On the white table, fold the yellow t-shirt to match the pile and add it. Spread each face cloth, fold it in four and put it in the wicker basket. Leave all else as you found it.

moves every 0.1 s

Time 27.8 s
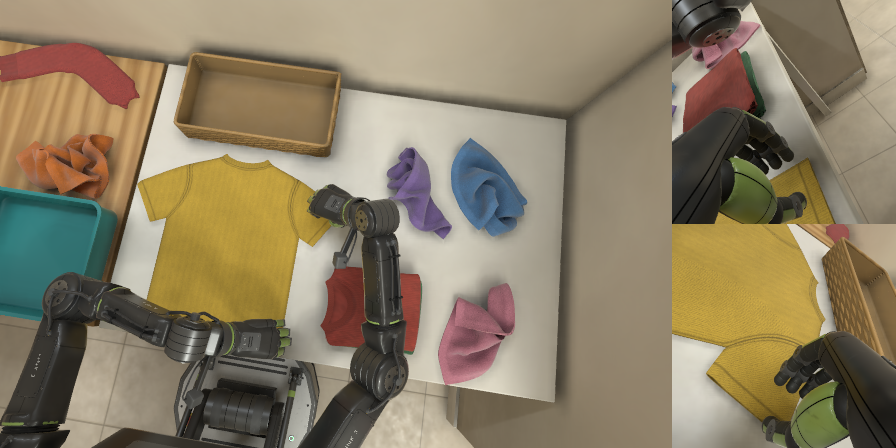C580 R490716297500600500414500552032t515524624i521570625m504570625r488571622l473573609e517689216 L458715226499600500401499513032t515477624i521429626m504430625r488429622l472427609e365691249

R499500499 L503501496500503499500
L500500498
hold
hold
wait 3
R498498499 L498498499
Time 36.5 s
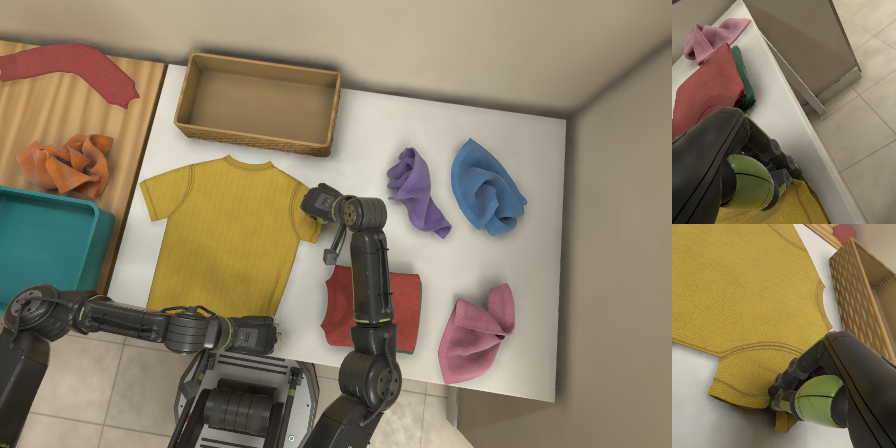C580 R484719299500600500413500550000t516546625i522555627m503550625r487547621l472549609e511674214 L454720228500600500401500516000t513452621i521452625m503447626r487452622l472451609e357681242

R490482500500498499500 L496493499i496527484m502518490
R488481500501497498500 L496492500500500498500
R487480501501497497500 L495492500
R485480501501496497500 L495492500500500498500
R484481502501496497500 L494492500499500498500
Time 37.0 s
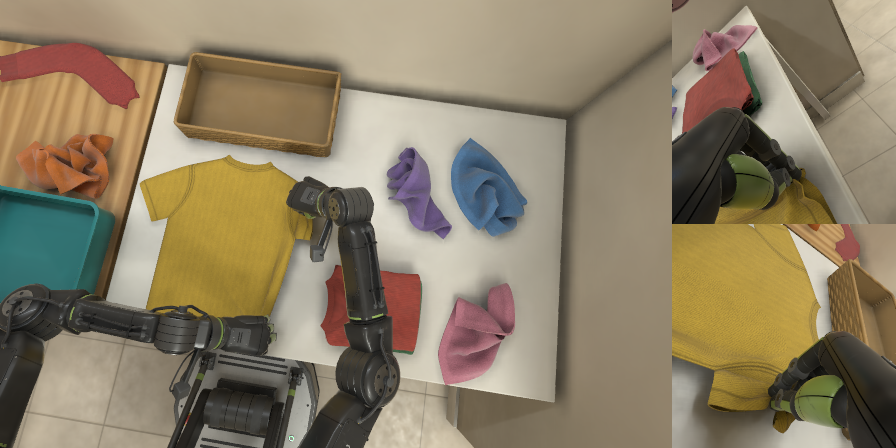C580 R478709299505600502411503545000t516546625i522555627m503550625r487547621l472549609e510670217 L453717228503600500401503515000t513451622i522453625m503447626r487452622l472451609e354680242

R482482502501496497500 L493492500499500497500
R481484502501495496500 L493492500500500497500
R480485502501494495500 L493493500500500497500
R479485502501494494500 L492494500500500497500
R477486502502494494500 L491494500499500496500
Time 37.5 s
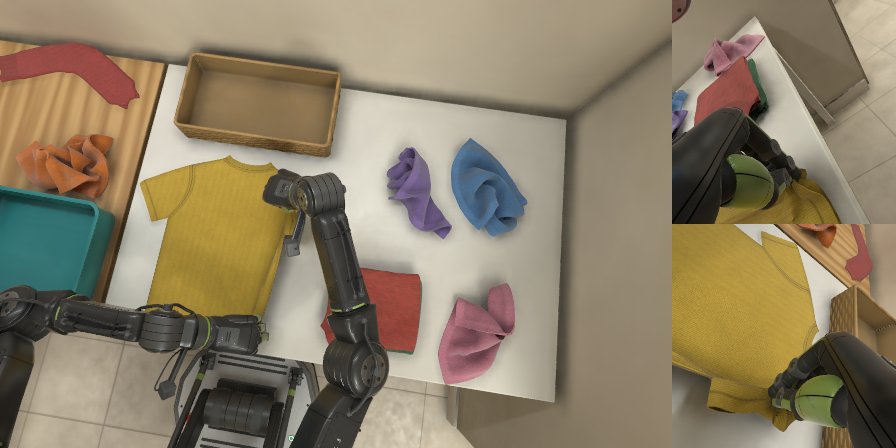C580 R468701301513599505407511536000t516548624i522555627m503551625r487547621l472549609e504665222 L449713228509600499402509516000t513451622i522453625m503447626r487452622l472451609e348680242

R476487502502494493500 L490494501499500496500
R475489502502493493500e485487510 L490495501499500496500
R475492502503493493500 L490496501499500495500
R476495502503493493500 L491497501500500495500
R476499502503493493500 L491498500500500496500
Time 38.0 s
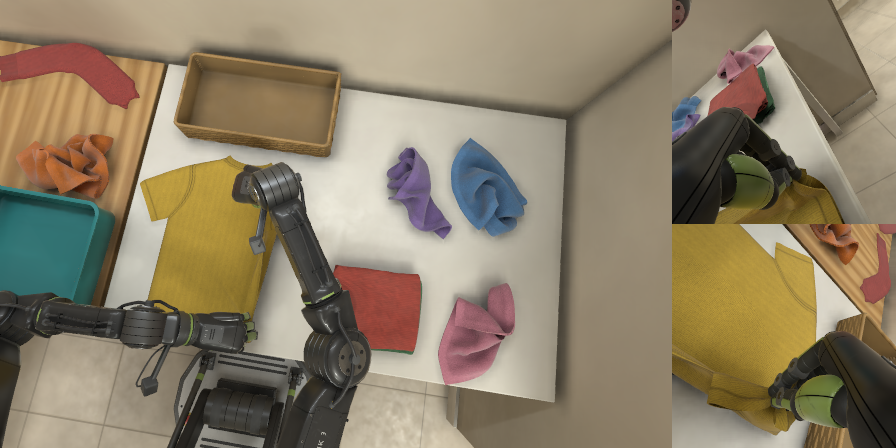C580 R457697303524596511406520526000t516549624i522556627m503551625r487547621l472549609e497660227 L445712229516599497403517515000t513451622i522453625m503447627r487452622l472451609e340680239

R476503502503492493500 L491500500499500496500
R476506502503492492500 L491501500499500496500
R476508502504492492500 L491502501500500496500
R477510502504491492500 L490503501500500496500
R478511502503492493500 L491504500499500496500
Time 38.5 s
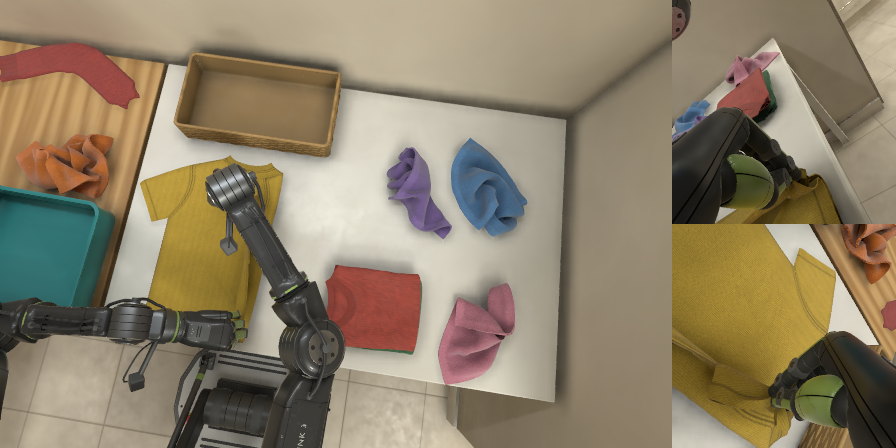C580 R444701305535591521406533513000t516549624i522556627m503551625r487547621l472549609e486660230 L440713230524597497404524515000t513451622i522453625m503447627r487452622l472451609e332682235

R479511502503493494500 L492504500499500497500
R481512501503493495500 L493504501500500497500
R483514501503493495500 L493505500500500497500
R484515501502494496500 L493505500500500497500
R485516500502495496500e484500502 L494505500499500497500
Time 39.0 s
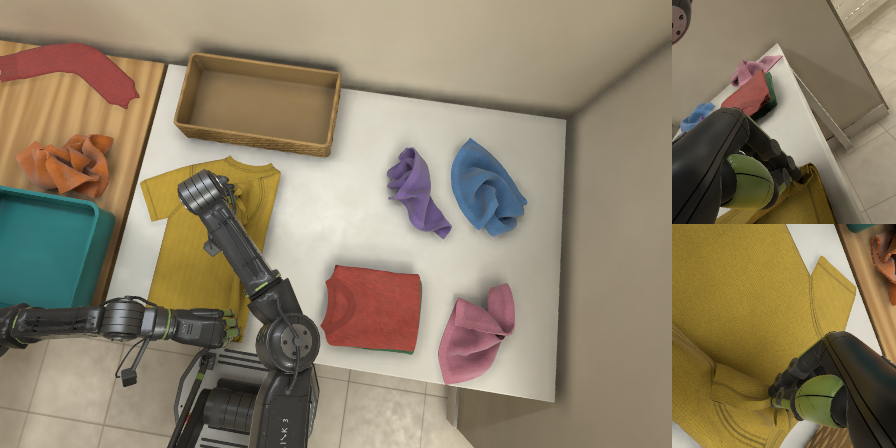C580 R433710306541586531409542502000t516549624i522556627m503551625r487547621l472549609e476661231 L436716231530595495406530515000t513451621i522453625m503447627r487452622l472451609e325683231

R488515500502496497500e488496503 L495505500499500497500
R491513500502497497500e489496502 L497504500
R493512500501498498500e488498502 L497504499500500499500
R494510500501498499500e489500502 L498503499500500498500
R495507500501498499500e492500500 L498503499
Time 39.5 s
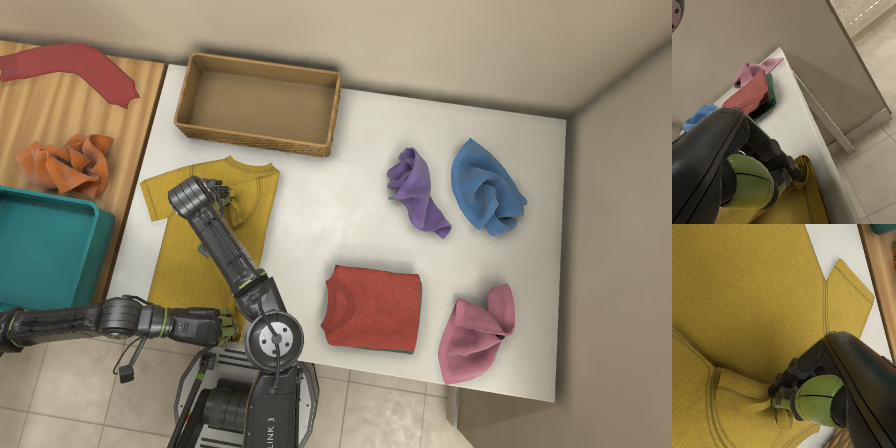C580 R429716307543583534411546499000t516549624i522556627m503551625r487547621l472549609e470660232 L434718231533594495407534515000t513451621i522453625m503447627r487452622l472451609e322684228

R497505499e494499501 L499501500
L500501499
hold
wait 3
L501499499
R501500498 L502499499
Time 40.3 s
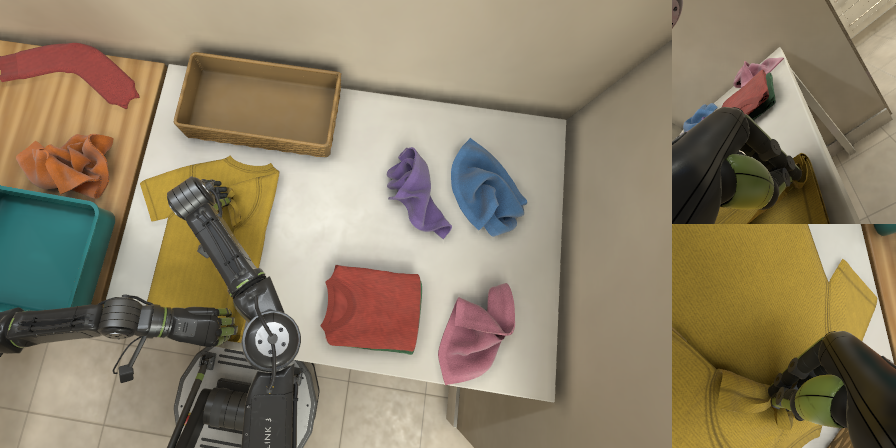C580 R428718307543583535412547499000t516549624i522556627m503551625r487547621l472549609e469660232 L433719231534594494407534515000t513451621i522453625m503447627r487452622l472451609e321684228

R502500498
hold
hold
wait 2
R499498499t506542472i497473486m502488493r500502501l500502500 L500500499t508466477i496523487m502516492r500499500l500498500
R497498499t502517490i498489494m502500497r499510501l499509501 L498500499t505487492i499506496m501503496r500491500l499493501
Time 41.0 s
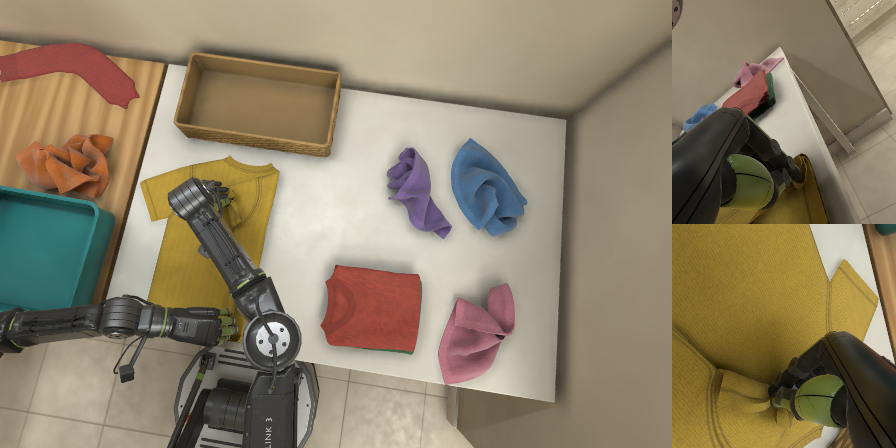C580 R427718307543583535412547499000t518549624i523556627m506553626r487548622l472550609e470660232 L434719231534594495407534515000t512450621i522454624m502447627r487452622l472450609e322684228

R497498499t499487499i500507498m500514499r499522502l499519501e495494502 L497499499t503515502i501484502m501487499r499481500l499482501
R497499499t498478501i500515500m498515499r500521500l500518500e495493502 L497499500t503528504i500477502m502486499r500479500l501483500
R497499499500500500500t498471501i499514499m498517501r501513499 L497499500t503534506i500474502m502486499r500486499l501486499
R497499499t499481501i499509500m499509501r501505499l501507499 L497499500t502523503i498484500m501492499l501493499
R497498499t500493500i499502499m500503500 L497499499t500506500i499495499m500497499r500498500l500495499
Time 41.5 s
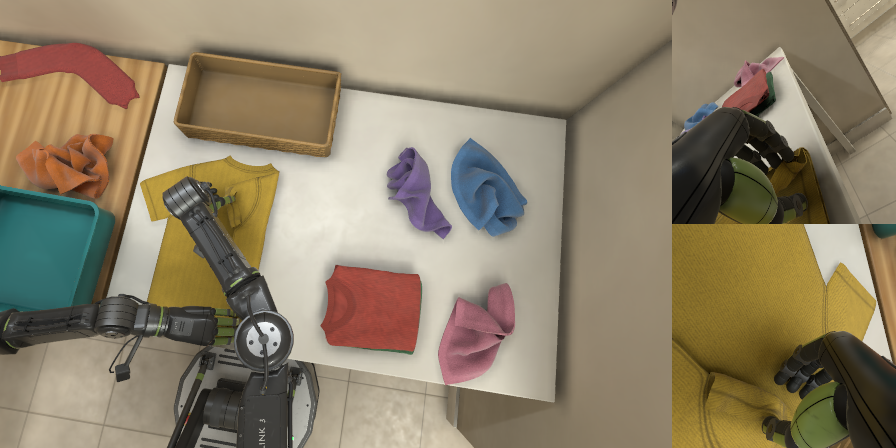C580 R425718307543583535412547498035t515522624i521571625m504572625r488570622l472571610e467658232 L431719231534594495407534515036t516479625i521428625m504428625r487430621l472429609e320683227

R497498499i500499500m500499500 L497500499t499499500m500501500
R497499499i500499500 L497500500
R496499499t500501500m500499500 L496499500t500497500i500499501m500499501r500503500l500503500
R492498499500501501500 L492499501t501492499i500502500m499500500r500504500l500504500
R488497499499502502500 L487498501500500501500t501488497i500505499m500502499
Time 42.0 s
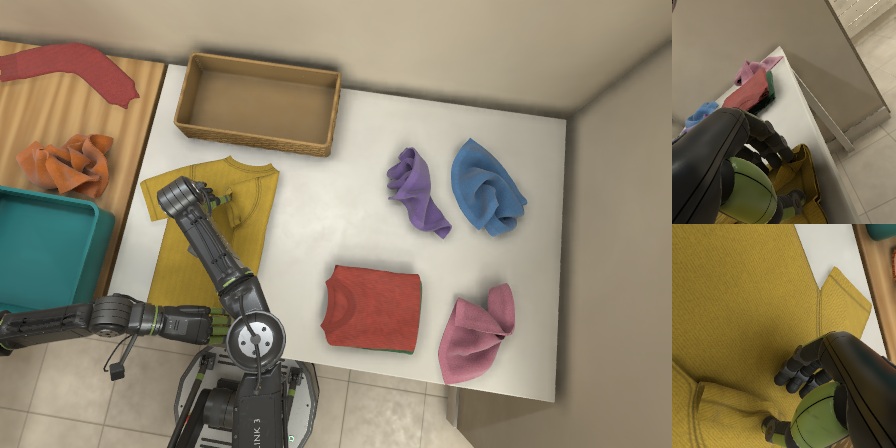C580 R422718307543584534411546499032t515523624i521570625m504570625r488570622l472573609e464658232 L428719232534594495407534515028t515472624i521430625m504429625r487432622l472430609e317682226

R485496499499502502500 L485498501500500502500t501491498r500502500l500502500
R485497499499502502500 L485498501501500502500t500497500i500502500r500502500l500502500
R486497499499502503500 L485499502501500502500t499502501i500499501
R487495499498503503500 L485497502500500502500t499504501m500500501r500502500l500502500
R488488497497505505500 L486491503500499504500m500501501
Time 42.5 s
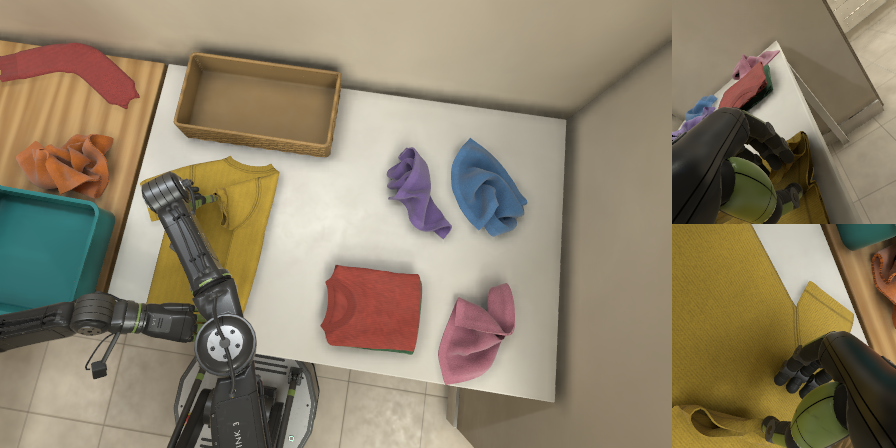C580 R414716307540587529409542502032t515523624i521570625m504570625r488570622l472573609e453656231 L419718233530595495406530515022t515468623i521432625m504431625r487435622l472433609e311678223

R490482494496508507500 L486485504501498506500
R493479494496509508500 L487483504501498507500t500508501i500498500m500499500r500494500l500494500
R493478493496509509500 L487482505501498507500m500498500
R495475488496510510500e529492505 L486477509501497508500
R498471483496511510500e542487505 L484472513501496508500
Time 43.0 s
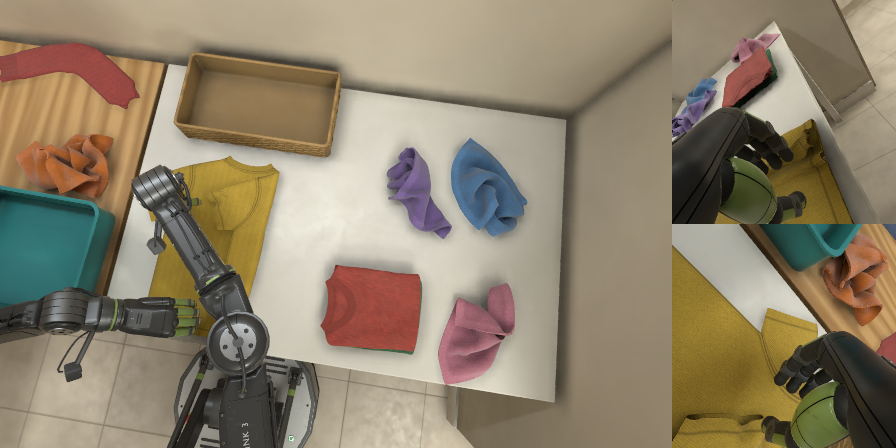C580 R409705303530594516405527515032t515523624i521570625m504570625r488570622l472573609e459652232 L411708237518598498402518510032t515476624i521430625m504430625r487429622l472427609e307670224

R500470479496511510500e541486504 L485470515501495508500
R499472480497510510500e535488501 L486472514501495508500
R500482487498506507500e519492501 L491482509
R500494494 L497494502500499502500
L500499500
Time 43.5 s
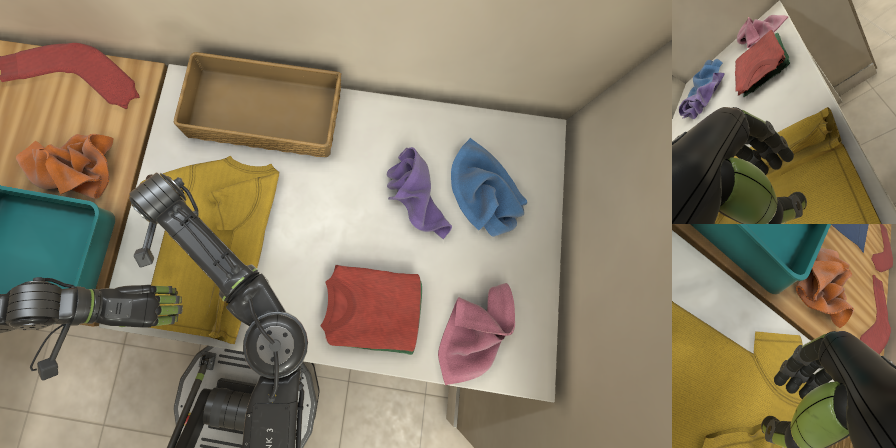C580 R408696296520598509405517525032t515523624i521570625m504570625r488570622l472573609e474646233 L405699242509600500401509505032t515477624i521430625m504430625r487429622l472427609e306663226

hold
R501499498
R501499495500500501500 L498498503
R500499491499500502500 L494497508500500501500
R498499487498499503500 L490496514500499502500
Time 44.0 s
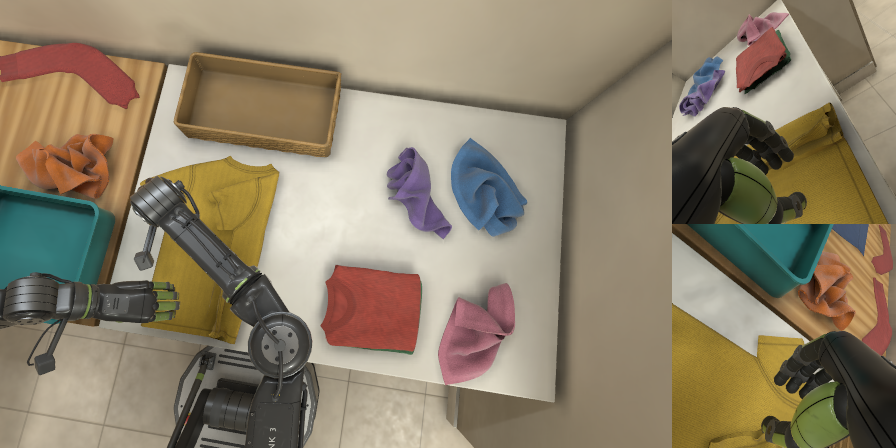C580 R408696294518598508404516525032t515523624i521570625m504570625r488570622l472573609e476647233 L403698245508600499400508505032t515477624i521430625m504430625r487429622l472427609e305662225

R496500483498499505500 L487495518500498502500
R495500479498499506500 L484495524500498502500
R494501476497499506500 L482495528500498503500
R493502473497498507500e516507497 L481495531501497503500
R493503472497498507500 L481495532501497503500
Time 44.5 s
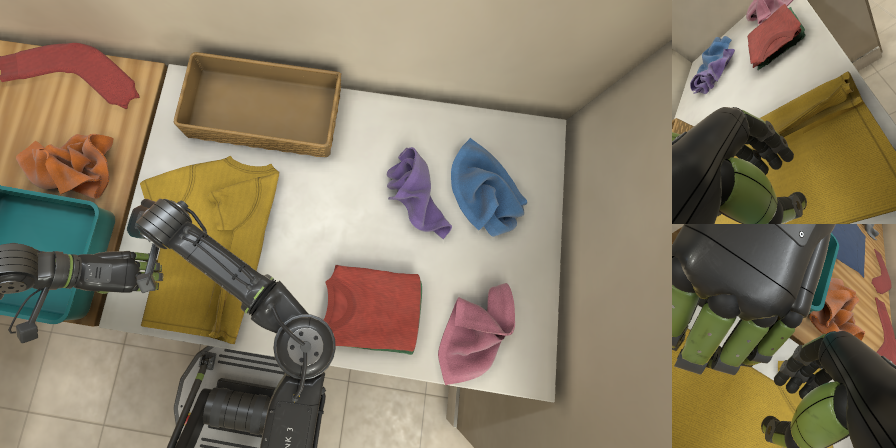C580 R404697282507600504403506522032t515523624i521570625m504570625r488570622l472573609e484651232 L393696260504600500400504500032t515477624i521430625m504430625r487429622l472427609e304660225

R493503473497498506500 L482496532500497503500e502495504
R492503473497498505500 L484497531500497502500e504494506
R488505466498496503500 L483498539500494502500
R501499499500500500500 L501499499500500500500
R501499501505499499500 L502498497497499500500l494500501
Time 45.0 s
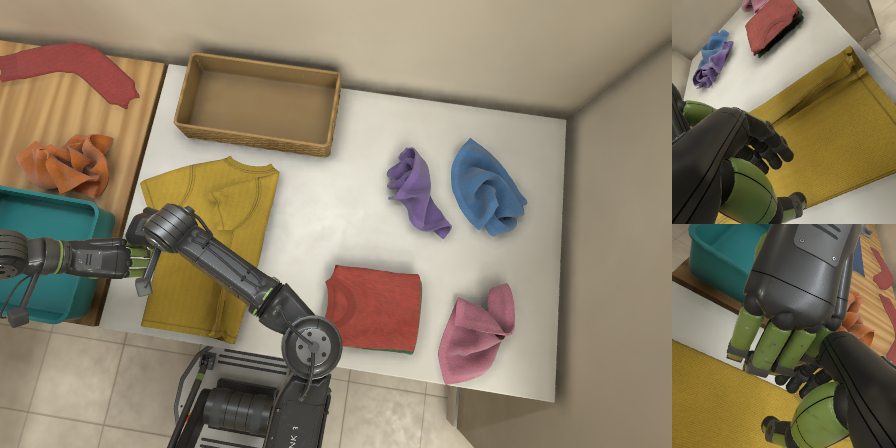C580 R402697277500600492404503527033t515523624i520571625m504570625r488570622l472573609e486654231 L388696266501600507400501504032t515477624i521430625m504430625r488429622l478427608e303658225

R503500502 Ll493500501
Ll493500501
Ll498500500
R500499498503498500500
R502499497 L497498499
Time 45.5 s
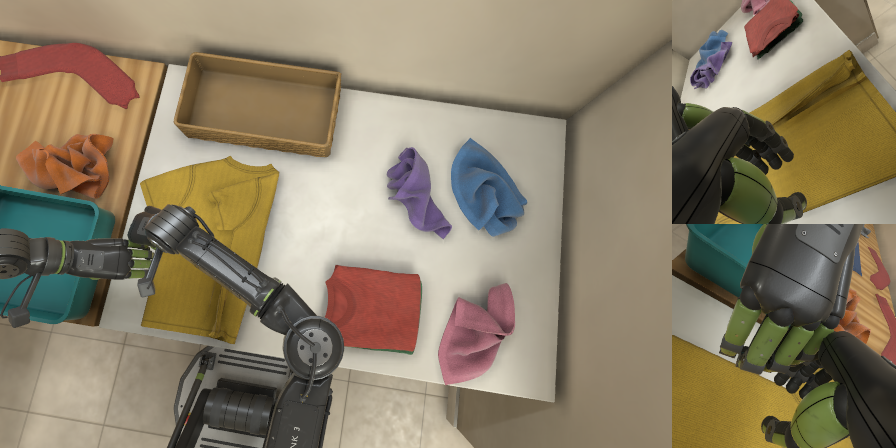C580 R403698278501600495404503527032t515523624i521570625m504570625r488570622l472573609e487653231 L389696265501600504400501504032t515477624i521430625m504430625r487429622l472427609e304658225

R505499496503497501500 L493497499497498500500
R509499495504496501500 L489495499497497500500l499501500
R513499494504496501500 L484493500498496500500
R513499490 L481491502498496500500
R514499488502498501500 L479491502498496501500l500501500
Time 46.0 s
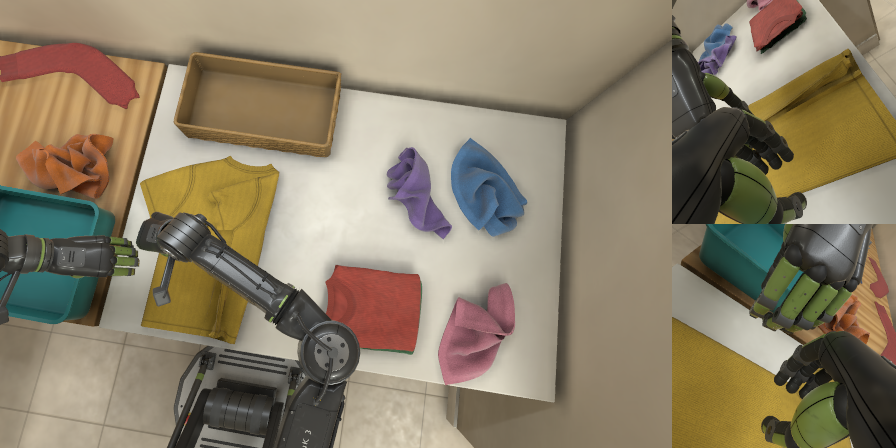C580 R408698275500600500403500523032t515523624i521570625m504570625r488570622l472573609e493655229 L381693265500600501400500499032t515477624i521430625m504430625r487429622l471427609e300657222

R511500483500498500500 L479489508499496501500l501500500
R507501478500498500500 L479488518
R502502476 L484490524500498500500
R498503476500499500500e508498497 L493494526500497500500
R495503476 L501498528500497500500
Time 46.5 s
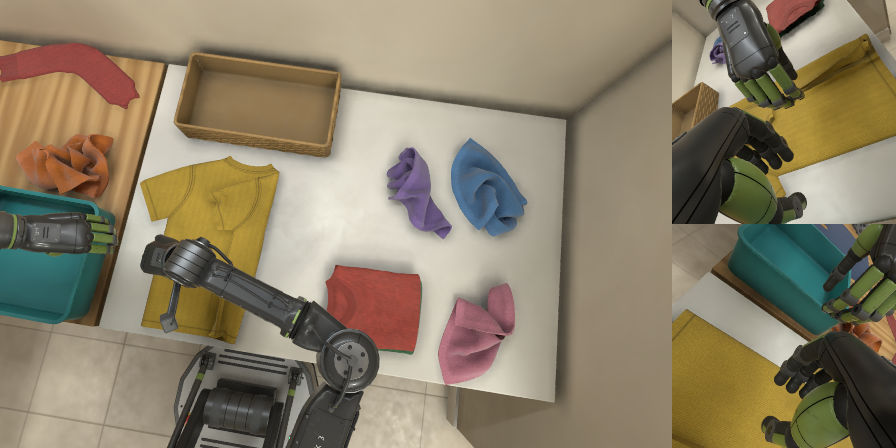C580 R410699264500600500402500520032t515523624i521570625m504570625r488570622l472573609e501655226 L373689277501600500400501494032t515477624i521430625m504430625r487429622l473427609e300655222

R493503476500498500500 L504500530500497501500
R492505476 L505501531500497501500e518500518
R491505476 L506502532501497500500e520497520
R491505478500499500500 L506503532501497500500e521499519
R491506479 L506503531501497500500
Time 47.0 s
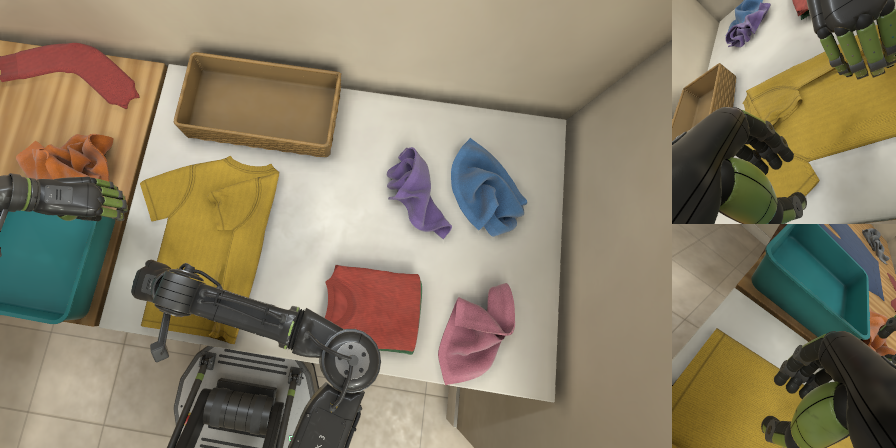C580 R405702252500600500402500518032t515523624i521570625m504570625r488570622l472573609e501656225 L376690294500600499401500488032t515477624i521430625m504430625r487429622l473427609e310655232

R491507481 L506505530501496501500
R490507483500499501500 L506508528501496501500
R488508484 L507513526500496500500
R487510485500499500500 L508518525500496500500
R485511487 L507523521501497500500
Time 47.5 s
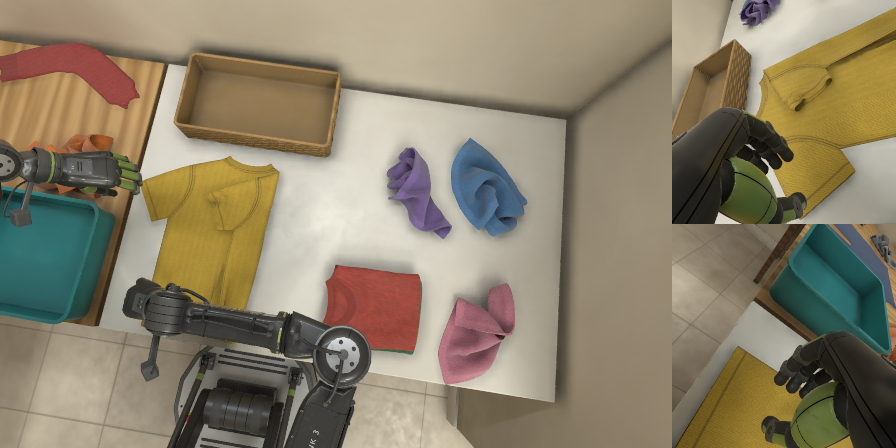C580 R399707244500600500401500516032t515523624i521570625m504570625r488570622l472573609e498659226 L379698310500600499402500481032t515477624i521430625m504430625r487429622l473427609e323657240

R483511488 L506525516501497500500
R483512488 L504525511501497500500
R484512490500499500500 L503524507
R485510493 L501522504501499501500
R487509494 L502519502
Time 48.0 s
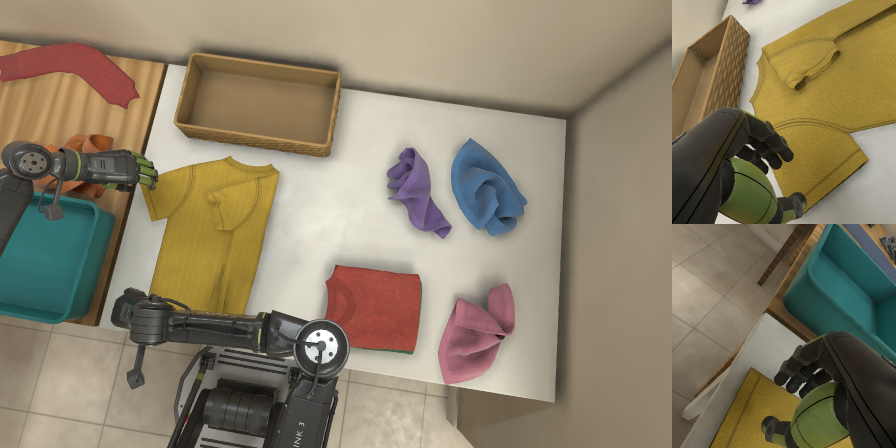C580 R390714239500600500401500515032t515523624i521570625m504570625r488570622l472573609e490664228 L380711315500600500402500478032t515477624i521430625m504430625r487429622l473427609e330663243

R490507495 L501516500500499500500
R493505497 L501512499
R496503498 L501507499
hold
R500499499
hold
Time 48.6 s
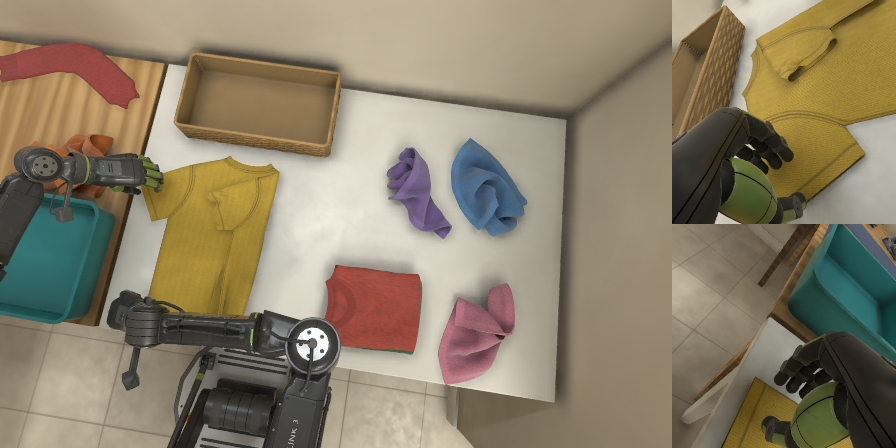C580 R387716238500600500401500515032t515523624i521570625m504570625r488570622l472573609e487666228 L380716315500600500403500477032t515477624i521430625m504430625r487429622l473427609e332665243

hold
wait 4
R501500499
R500503498 L501502498
R499507497 L501506498
R498508497 L502508498
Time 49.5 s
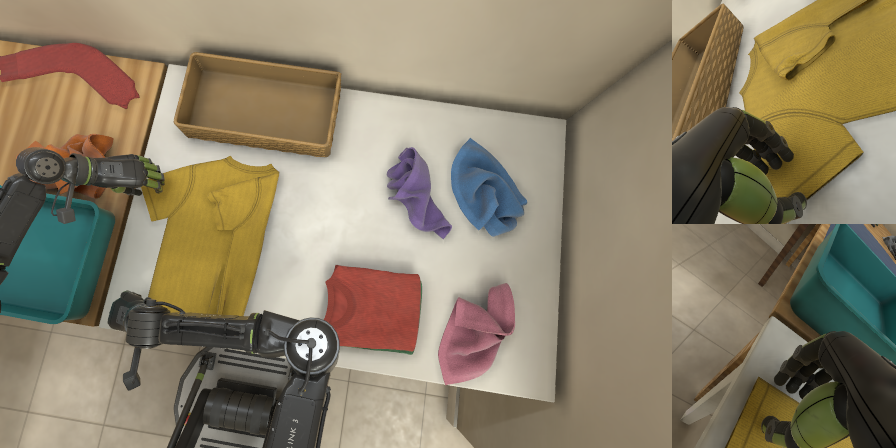C580 R386718238500600500401500515032t515523624i521570625m504570625r488570622l472573609e486667228 L380718315500600500403500477032t515477624i521430625m504430625r487429622l473427609e332666242

R498508498 L502507499
R499506499 L502505499
R500503499 L501503499
R501502499 L501502498
R501502499 L501502498
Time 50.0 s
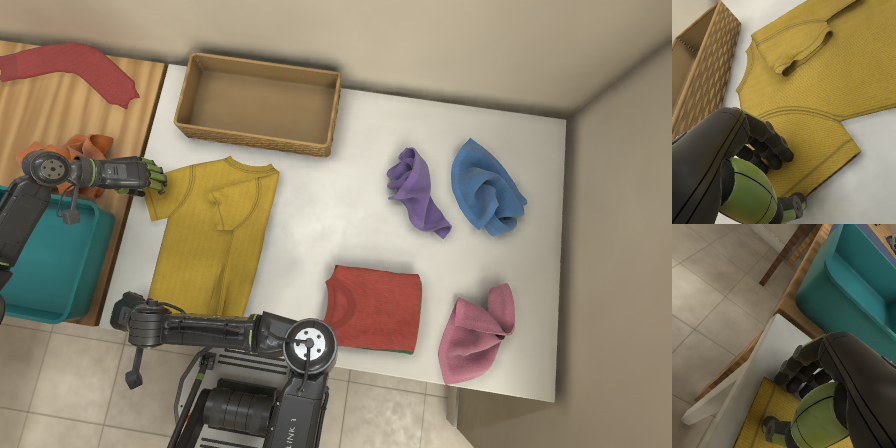C580 R386721237500600500401500515032t515523624i521570625m504570625r488570622l472573609e486669228 L381720315500600500403500477032t515477624i521430625m504430625r487429622l473427609e333667242

R501502499
R501503499 L500503499
hold
Lm500499501
R501502499 Li500499501
Lt500499500m499498501
Li501498501
hold
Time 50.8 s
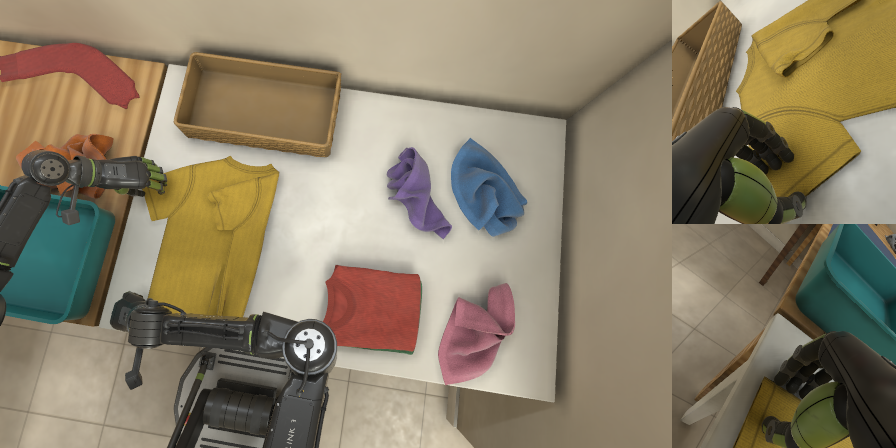C580 R386721237500600500401500515032t515523624i521570625m504570625r488570622l472573609e485669228 L381720315501600500403501477031t515477624i521431625m504430625r487429622l473427609e333667242

Lm500498501
Rt501500501
hold
Li500497500
hold
Rt500506500i500495500m500495500r500495500l500495500 L501503498t500495500i500504500m500504500r500505500l500505500
R502502499 L502503498m500505500
R503502499t500507500i500495500m500495500r500494500l500495500 L503503499i500505500m500505500r500505500l500505500
R504502499t500507499i500495500m500495500r500494500l500494500 L502503499t500496500i500505500m500505500r500506500l500505500
